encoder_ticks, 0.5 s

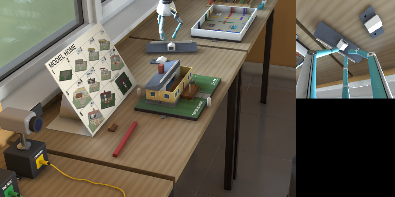R joints 30 97 -81 84 82 -44 20, 204 -845 877, -10 -26 -96, 93 -36 0, 30, tips 0 -33 199, 14 8 200, -14 8 200. Torso joints 498. Base. Camera 1108 1122 1750, -33 -81 -48, -92 40 -4
2394,3154,1127,3009,2976,1546,2271,30,0,-33,199,14,8,200,-14,8,200,498,0,0,2048

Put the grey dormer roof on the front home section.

2394,3130,1128,2966,3001,1534,2287,31,0,-34,199,14,8,200,-14,8,200,498,0,0,2048
